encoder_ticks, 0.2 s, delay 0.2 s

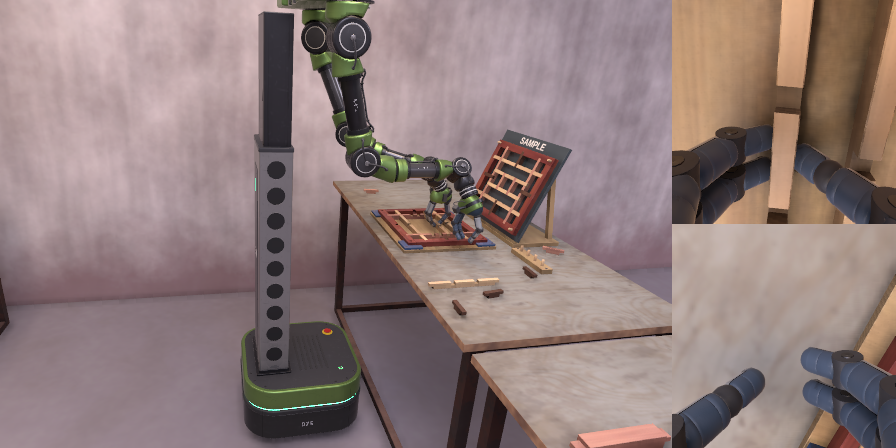R joints 2 5 85 -36 -72 -114, 528 -298 74, 0 0 -100, -46 89 0, 23, tips 0 -21 145, 12 19 147, -12 19 147. L joints -29 16 62 -24 -47 -140, 552 -10 22, -5 0 -100, 100 -1 -5, 9, tips 0 13 145, 12 -13 146, -12 -13 146. Torso joints 774. Base. Camera -296 -1723 677, 23 91 -34, 97 -22 5
2068,2108,3017,1636,1228,756,23,0,-21,145,12,19,147,-12,19,147,1715,2236,2752,1781,1511,454,9,0,13,145,12,-13,146,-12,-13,146,774,0,0,2048

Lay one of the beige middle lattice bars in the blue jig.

2068,2110,3014,1636,1228,756,23,0,-21,145,12,19,147,-12,19,147,1714,2240,2735,1776,1522,462,0,0,1,140,12,-1,140,-12,-2,142,773,0,0,2048
